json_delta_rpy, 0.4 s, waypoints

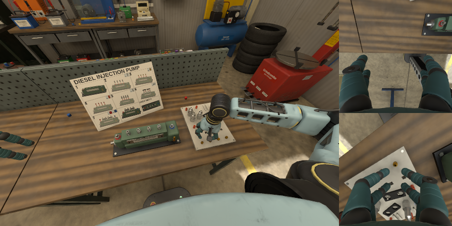R 350 -252 74, 0 0 -100, 50 86 0, 23, tips 19 -20 131, 19 20 131, -19 20 131, -19 -19 131. L 316 397 306, 0 0 -100, 0 -100 0, 112, tips 19 66 131, 19 -66 131, -19 -66 131, -19 66 131. Base. Head -13 52. Camera 126 -16 595, 61 -14 -78, -22 -98 0

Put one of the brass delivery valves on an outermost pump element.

{"right": {"position": {"x": -0.2, "y": 0.9, "z": -34.7}, "rotation": {"roll": 0.0, "pitch": 0.1, "yaw": 0.0}, "thumb": {"thumb_x": 0.0, "thumb_y": -0.7, "thumb_z": -0.1}, "index": {"index_x": 0.0, "index_y": 0.1, "index_z": 0.0}, "middle": {"middle_x": 0.0, "middle_y": -0.5, "middle_z": 0.0}, "ring": {"ring_x": 0.0, "ring_y": -0.2, "ring_z": 0.0}}, "left": {"position": {"x": 0.1, "y": 0.1, "z": -0.1}, "rotation": {"roll": 0.1, "pitch": 0.0, "yaw": 0.0}}}
